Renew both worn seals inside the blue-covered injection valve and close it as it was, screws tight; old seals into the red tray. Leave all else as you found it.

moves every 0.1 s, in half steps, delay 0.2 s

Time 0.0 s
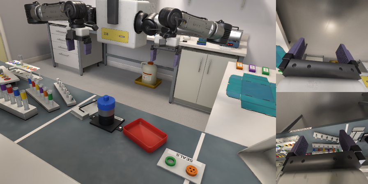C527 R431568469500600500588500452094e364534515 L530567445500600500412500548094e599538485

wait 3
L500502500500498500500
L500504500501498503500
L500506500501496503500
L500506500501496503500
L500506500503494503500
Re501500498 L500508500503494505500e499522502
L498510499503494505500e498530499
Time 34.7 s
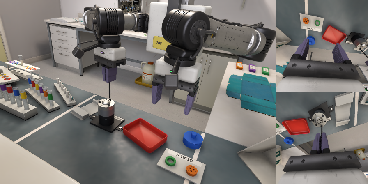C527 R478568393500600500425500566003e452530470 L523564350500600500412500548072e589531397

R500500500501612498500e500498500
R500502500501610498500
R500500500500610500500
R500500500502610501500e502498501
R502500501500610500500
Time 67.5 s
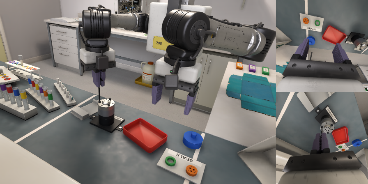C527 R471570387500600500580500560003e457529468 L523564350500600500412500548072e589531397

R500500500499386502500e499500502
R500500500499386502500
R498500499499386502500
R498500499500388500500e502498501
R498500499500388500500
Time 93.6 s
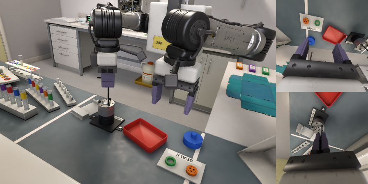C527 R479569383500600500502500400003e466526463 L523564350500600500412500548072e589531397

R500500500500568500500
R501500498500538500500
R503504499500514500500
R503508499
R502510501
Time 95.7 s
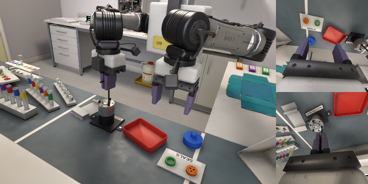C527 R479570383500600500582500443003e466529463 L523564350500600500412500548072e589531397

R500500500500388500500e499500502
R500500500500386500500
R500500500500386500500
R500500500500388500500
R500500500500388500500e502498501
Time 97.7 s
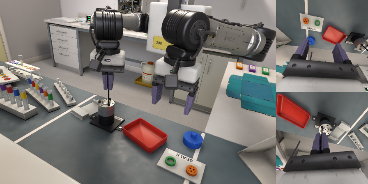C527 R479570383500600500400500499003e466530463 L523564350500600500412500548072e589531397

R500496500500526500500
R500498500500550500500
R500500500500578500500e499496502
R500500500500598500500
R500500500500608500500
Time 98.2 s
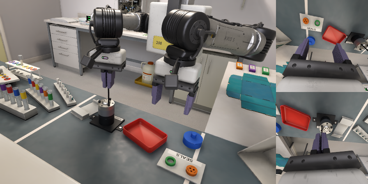C527 R479568383500600500403500524003e466529463 L523564350500600500412500548072e589531397

R500500500500610500500e500496500
R500500500500610500500
R498498499500610500500
R500500500500610500500
R500500500500610500500e503492499
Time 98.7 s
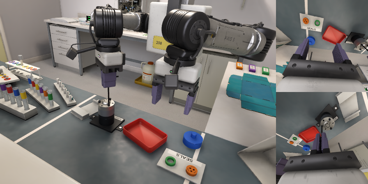C527 R479568383500600500463500593003e466528463 L523564350500600500412500548072e589531397

R500500500500610500500
R500498500500610500500
R500500500501610498500
R500502500500610500500
R500500500500610500500e500494500
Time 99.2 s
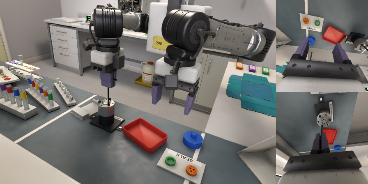C527 R479568383500600500558500582003e466528463 L523564350500600500412500548072e589531397

R500500500500610500500
R500498500500612500500
R500502500500610500500
R500500500500610500500e503494499
R500500500500610500500
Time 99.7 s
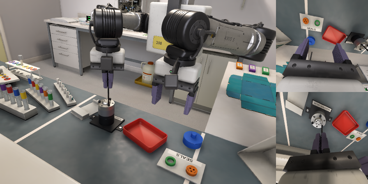C527 R479568383500600500600500496003e466528463 L523564350500600500412500548072e589531397

R500498500500612500500
R500500500500612500500
R500500500500610500500e499496502
R500500500500610500500
R500500500498610499500
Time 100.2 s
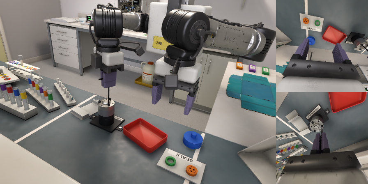C527 R479568382500600500558500419003e467527463 L523564350500600500412500548072e589531397

R500502500498608499500e498494499
R500500500500590500500
R500498500500568500500
R500500500500538500500
hold
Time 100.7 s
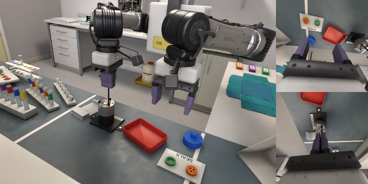C527 R479569383500600500459500409003e467526463 L523565350500600500412500548072e589531397

R500508500
R500510500
hold
hold
hold
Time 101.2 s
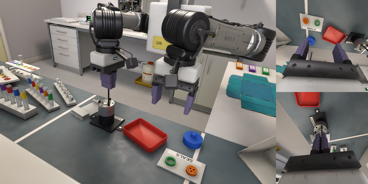C527 R479569382500600500445500417003e467526463 L523564350500600500412500548072e589531397

R502504501
R502500501
R501496503
R503494505
R501496503
R501500498
R499504497
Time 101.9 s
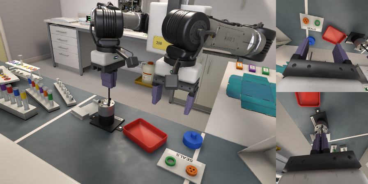C527 R479568383500600500445500417003e466526464 L523564350500600500412500548072e589531397

R501506498
R500508500
R500506500
R500506500
hold
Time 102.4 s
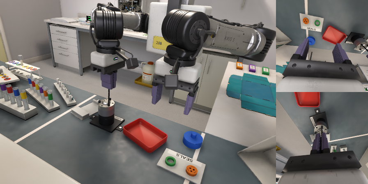C527 R479570383500600500445500417003e466526463 L523564350500600500412500548072e589531397

hold
R500500500500476500500
R500500500500448500500
R500500500500418500500
R500500500500398500500e500498500
R500500500500390500500
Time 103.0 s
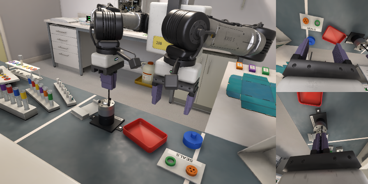C527 R479570383500600500460500408003e466527463 L523564350500600500412500548072e589531397

R500500500500388500500
R500500500500388500500
R500500500500388500500e501498498
R500500500500386500500
R500500500500386500500
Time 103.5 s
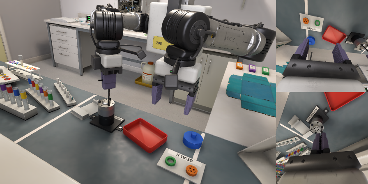C527 R479570383500600500553500415003e466528463 L523564350500600500412500548072e589531397

R500500500500386500500
R500500500500388500500
R500500500500388500500e499498502
R502500501500386500500
R502500501500386500500
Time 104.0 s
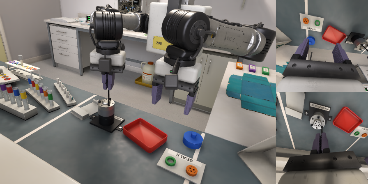C527 R479570383500600500600500501003e466529463 L523564350500600500412500548072e589531397

R502500501500388500500
R500500500500388500500e503496499
R500500500500388500500
R500500500500386500500
R500500500500386500500
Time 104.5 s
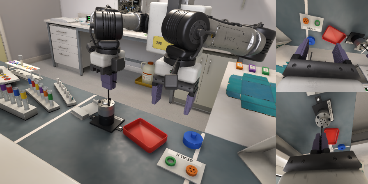C527 R479570383500600500551500586003e466529463 L523564350500600500412500548072e589531397

R500500500500386500500
R500500500500386500500e499500502
R500500500500388500500
R500500500500388500500
R500500500500388500500
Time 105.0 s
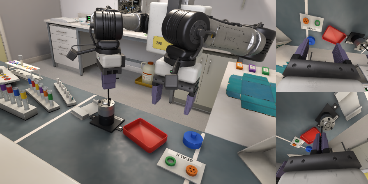C527 R479570383500600500452500588003e466529463 L523564350500600500412500548072e589531397

R500500500500390500500e499496502
R500500500500408500500
R500500500500432500500
R500498500500474500500
R500494500500510500500
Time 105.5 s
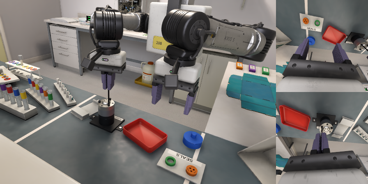C527 R479570383500600500401500512003e466529463 L523564350500600500412500548072e589531397

R498492499500518500500
R498492499500512500500
R498496499500526500500
R500498500500550500500
R500500500500578500500
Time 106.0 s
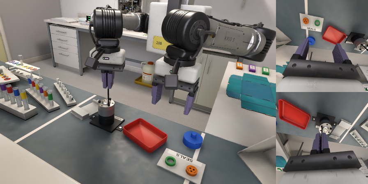C527 R479568383500600500400500507003e466529463 L523564350500600500412500548072e589531397

R500500500500598500500e499496504
R500500500500608500500
R500498500500610500500
R500500500500610500500e499498504
R500500500500610500500
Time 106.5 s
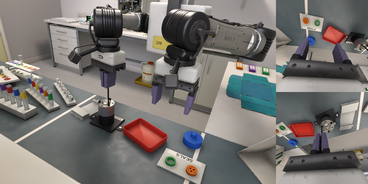C527 R479568383500600500429500571003e466529463 L523564350500600500412500548072e589531397

R498500499500610500500
R500500500500610500500e499498502
R500500500500610500500
R500500500500610500500
R500500500500610500500e502494501
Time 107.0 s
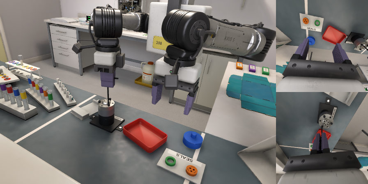C527 R479568383500600500521500598003e466528463 L523564350500600500412500548072e589531397

R500500500500610500500
R500498500500612500500
R500500500501610498500
R500500500500610500500e499498502
R500500500500610500500
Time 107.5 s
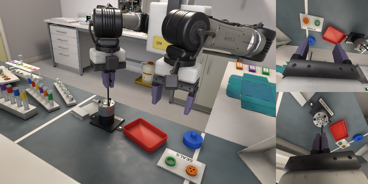C527 R479568383500600500594500535003e467528463 L523564350500600500412500548072e589531397

R500500500500610500500
R500500500500610500500e499496504
R500500500500612500500
R500498500500612500500
R500502500500610500500e499496504
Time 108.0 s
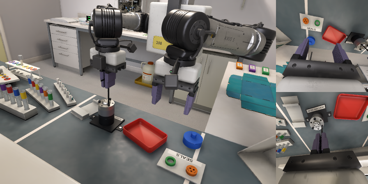C527 R479568383500600500580500441003e466527463 L523564350500600500412500548072e589531397

R500500500500610500500
R500500500500610500500
R500500500500608500500e499496504
R500500500500590500500
R500498500500568500500
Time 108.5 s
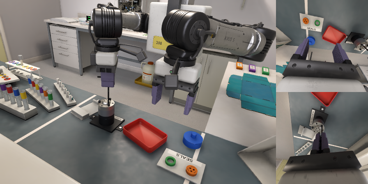C527 R479568383500600500493500400003e467527463 L523564350500600500412500548072e589531397

R502500501500538500500
R502504501
R500508500
R500510500500500500500
hold
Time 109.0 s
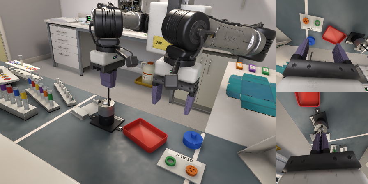C527 R479568383500600500445500417003e466526463 L523564350500600500412500548072e589531397

hold
hold
R500500500500476500500
R500500500500450500500
R500500500500426500500e499498504
